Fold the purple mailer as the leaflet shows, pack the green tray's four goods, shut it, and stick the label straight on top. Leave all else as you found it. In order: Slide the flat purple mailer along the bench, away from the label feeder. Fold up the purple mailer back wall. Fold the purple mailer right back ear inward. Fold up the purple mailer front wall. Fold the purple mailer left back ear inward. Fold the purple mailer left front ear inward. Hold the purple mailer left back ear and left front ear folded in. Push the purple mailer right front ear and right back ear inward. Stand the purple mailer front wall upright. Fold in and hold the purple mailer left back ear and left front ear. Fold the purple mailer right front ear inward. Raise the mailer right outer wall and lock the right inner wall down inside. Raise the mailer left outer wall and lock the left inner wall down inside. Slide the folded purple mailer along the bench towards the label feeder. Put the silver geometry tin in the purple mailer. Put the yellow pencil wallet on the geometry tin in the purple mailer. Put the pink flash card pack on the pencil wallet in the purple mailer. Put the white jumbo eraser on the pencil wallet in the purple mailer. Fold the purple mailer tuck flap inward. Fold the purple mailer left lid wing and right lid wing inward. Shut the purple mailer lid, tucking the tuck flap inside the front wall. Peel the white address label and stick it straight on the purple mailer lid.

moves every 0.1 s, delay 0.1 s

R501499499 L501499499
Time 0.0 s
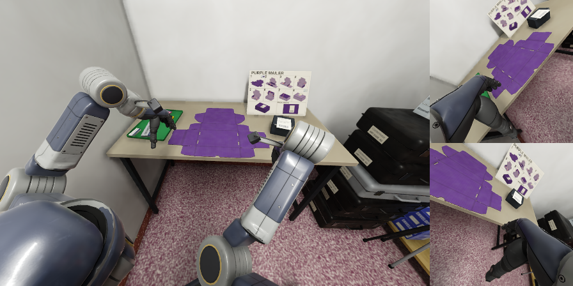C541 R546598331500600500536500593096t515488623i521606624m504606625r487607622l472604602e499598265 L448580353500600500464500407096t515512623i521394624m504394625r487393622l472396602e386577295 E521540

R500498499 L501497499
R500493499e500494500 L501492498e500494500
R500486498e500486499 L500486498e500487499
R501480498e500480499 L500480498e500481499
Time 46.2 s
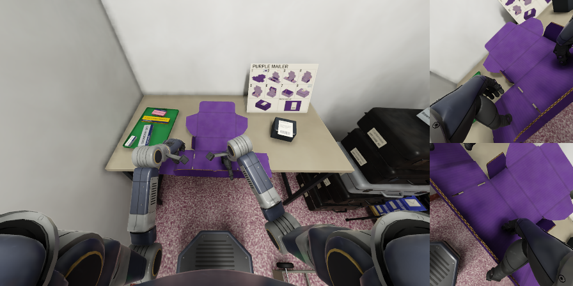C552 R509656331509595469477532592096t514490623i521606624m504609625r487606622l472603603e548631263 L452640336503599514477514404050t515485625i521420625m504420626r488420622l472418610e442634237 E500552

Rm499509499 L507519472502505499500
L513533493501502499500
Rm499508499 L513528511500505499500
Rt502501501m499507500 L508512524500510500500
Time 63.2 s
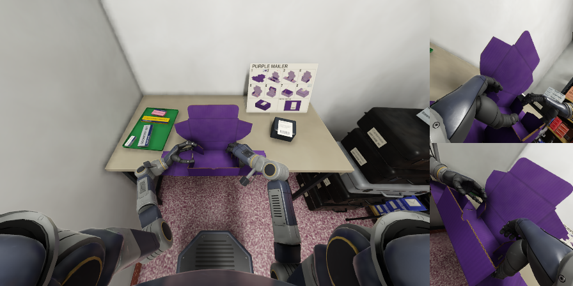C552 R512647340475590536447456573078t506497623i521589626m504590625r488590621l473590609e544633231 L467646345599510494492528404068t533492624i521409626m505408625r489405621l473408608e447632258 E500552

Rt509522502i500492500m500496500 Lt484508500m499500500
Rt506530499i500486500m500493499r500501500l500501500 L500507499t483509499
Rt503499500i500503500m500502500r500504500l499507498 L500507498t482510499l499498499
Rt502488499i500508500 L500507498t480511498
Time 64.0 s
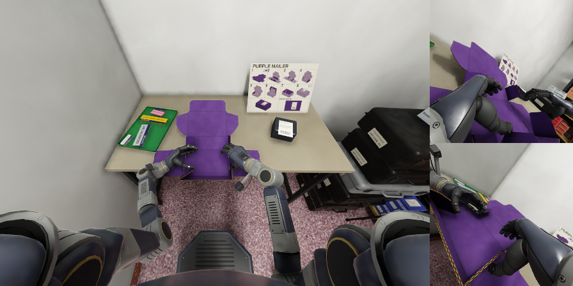C552 R510647339473588538449453572075t516499624i521589626m504589625r488590622l472592608e544632227 L468651344599510494492528404077t511500624i521408626m504408625r488408621l473409609e447632258 E500552

Rt501500500 Lt503498500r499500501
Rt500501500 Lt503499500
R500500499t500502501
R500500498t500503501
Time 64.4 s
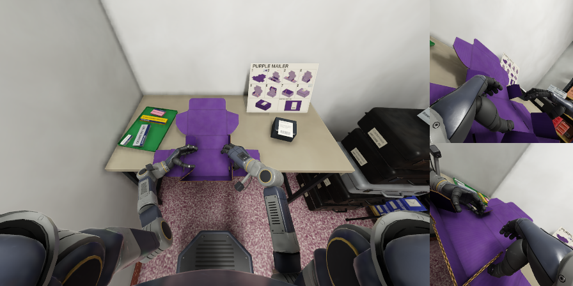C552 R510647339473588538449453572075t516499624i521589626m504589625r488590622l472592608e544632227 L468651344599510494492528404075t515498624i521408626m504408625r487408622l473409609e447632258 E500552

Rt500504501
Rt500504500 Lr500499499
Rt500504500
Rt500504500
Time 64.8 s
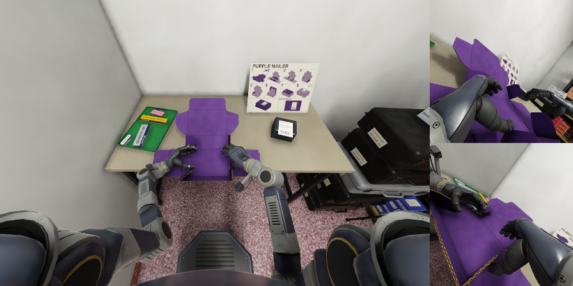C552 R510647338473588538449453572072t515502624i521589626m504589625r488590622l472592608e544632227 L468651344599510494492528404075t515498624i521408626m504408625r487408622l473409609e447632258 E500552

R509499501501500501500
R529497505502500502500t500503500
R543498503504501503500t500503500
R547501492507504504500t500501500
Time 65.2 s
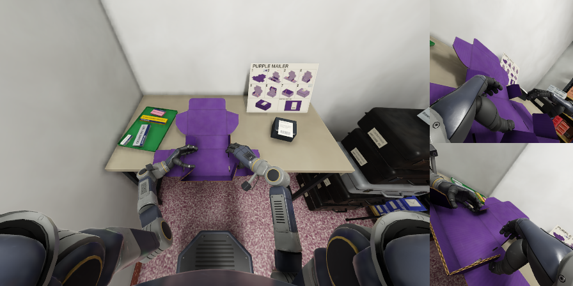C552 R521646340471586541450449571069t515505624i521589626m504590625r488590622l472592608e543632228 L468651344599510494492527404075t515498624i521408626m504408625r487408621l473409609e447632258 E500552

R545504481509506505500t500499500
R543507475509507505500 Lt499501500r500499500
R541509472509507505500
R539511470509507505500
